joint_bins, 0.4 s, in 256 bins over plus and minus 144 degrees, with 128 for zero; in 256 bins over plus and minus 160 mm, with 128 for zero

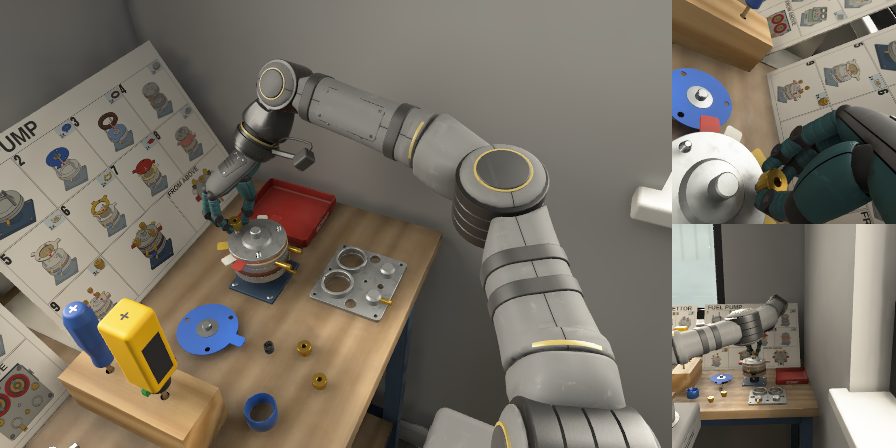R joints 71 79 86 60 -46 74 -64, 534 -234 110, 0 1 -100, 66 75 0, 11, tips 13 27 104, 21 50 105, 6 51 105. Torso joints 573. Base. Camera 143 204 638, 33 -64 -69, -90 -43 -3

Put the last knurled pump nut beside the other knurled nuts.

127 127 128 127 129 129 127 0 128 128 128 128 128 128 128 128 128 128 128 128 128
